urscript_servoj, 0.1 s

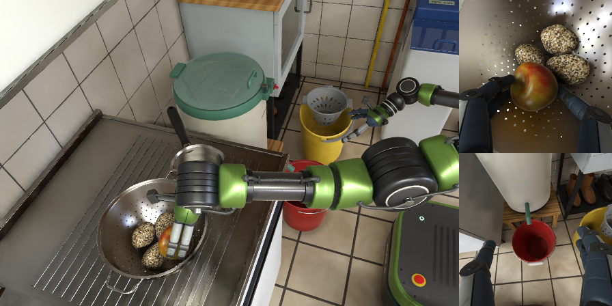R joints 17 -15 96 63 -64 38, 506 -223 607, 73 2 -69, -4 -100 -7, 126, tips 0 -75 146, 12 74 147, -12 74 147. L joints 24 66 36 28 -86 78, 804 518 909, 26 34 -91, 34 -91 -24, 64, tips 0 41 145, 12 -41 146, -12 -40 147. Torso joints 477. Camera 501 808 1627, 30 -58 -76, -93 -35 -9
servoj([0.2921, -0.2652, 1.6783, 1.0938, -1.1121, 0.6676]) # right
rq_move(0) # right
set_thumb([0.000, -0.075, 0.146]) # right
set_index([0.012, 0.074, 0.147]) # right
set_middle([-0.012, 0.074, 0.147]) # right
servoj([0.4199, 1.1488, 0.6231, 0.4894, -1.4956, 1.3664]) # left
rq_move(126) # left
set_thumb([0.000, 0.041, 0.145]) # left
set_index([0.012, -0.041, 0.146]) # left
set_middle([-0.012, -0.040, 0.147]) # left
set_torso([0.477])

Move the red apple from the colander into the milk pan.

servoj([0.4198, 1.1507, 0.6425, 0.4886, -1.5140, 1.3761]) # left
rq_move(157) # left
set_thumb([0.000, 0.027, 0.143]) # left
set_index([0.012, -0.028, 0.145]) # left
set_middle([-0.012, -0.028, 0.146]) # left
